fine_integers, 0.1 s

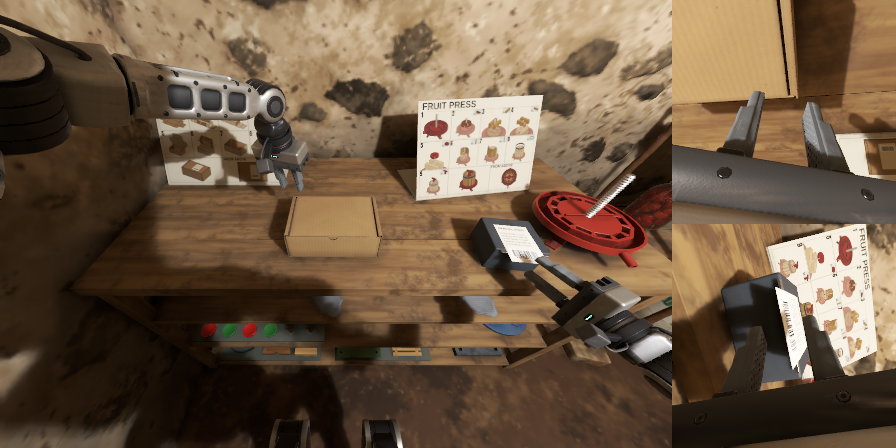R 388 -428 877, 94 31 -13, 14 -2 99, 34. L 597 113 949, 19 -7 -98, 34 94 0, 35. Base. Head 0 45. Camera 121 0 1281, 71 0 -71, 0 -100 0
38792,-42840,87721,11781,15199,14004,3400,59714,11269,94886,5068,28935,-580,3523,0,0,0,-11,7860

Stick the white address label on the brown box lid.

40194,-43041,87652,11801,15211,13994,3400,59707,11267,94884,5070,28935,-585,3523,-2,2,3,-4,7851
